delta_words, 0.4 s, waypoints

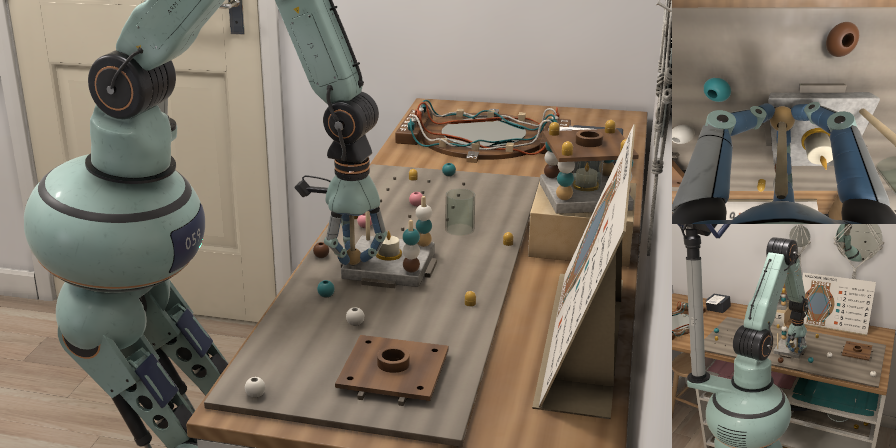R 6 804 1623, -1 100 0, 73 0 69, 22, tips 0 -21 146, 16 9 145, -17 9 145. Base. Camera 1640, -1 42 91, 100 3 0

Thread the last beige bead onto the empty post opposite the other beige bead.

R down 3 tipaway 0 open 7t500495501i504502500m496502500
